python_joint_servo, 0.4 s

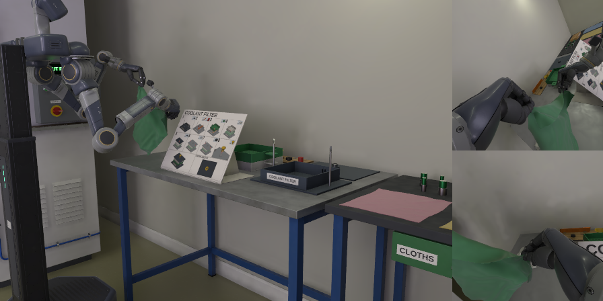R joints 65 27 -53 105 66 -60 18, 533 -180 1106, 24 78 -58, 97 -14 22, 0, tips 14 49 124, 21 54 127, 3 51 128, -13 47 122, -28 49 109. L joints 8 55 -25 107 45 -90 6, 505 -9 1241, 23 -34 -91, -67 62 -40, 0, tips 17 -46 120, 22 -52 126, 5 -42 123, -12 -47 122, -27 -49 109. Torso joints 682. Base. Camera -669 -1868 1270, 68 71 -17, 72 -69 -1
right.servo_j([1.134, 0.466, -0.924, 1.824, 1.149, -1.053, 0.321])
right.gripper.move(0.000)
right.move_thumb(0.014, 0.049, 0.124)
right.move_index(0.021, 0.054, 0.127)
right.move_middle(0.003, 0.051, 0.128)
right.move_ring(-0.013, 0.047, 0.122)
right.move_little(-0.028, 0.049, 0.109)
left.servo_j([0.141, 0.954, -0.431, 1.865, 0.777, -1.575, 0.104])
left.gripper.move(0.000)
left.move_thumb(0.017, -0.046, 0.120)
left.move_index(0.022, -0.052, 0.126)
left.move_middle(0.005, -0.042, 0.123)
left.move_ring(-0.012, -0.047, 0.122)
left.move_little(-0.027, -0.049, 0.109)
torso.move(0.682)
base.move(0.000, 0.000, 0.000)

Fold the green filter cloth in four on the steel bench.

right.servo_j([1.154, 0.584, -0.927, 1.889, 1.127, -1.114, 0.312])
right.move_thumb(0.022, 0.092, 0.096)
right.move_index(0.019, 0.027, 0.112)
right.move_middle(0.005, 0.034, 0.118)
left.servo_j([0.168, 0.896, -0.424, 1.894, 0.764, -1.577, 0.120])
left.move_thumb(0.021, -0.076, 0.101)
left.move_index(0.017, -0.024, 0.111)
left.move_middle(0.005, -0.034, 0.118)
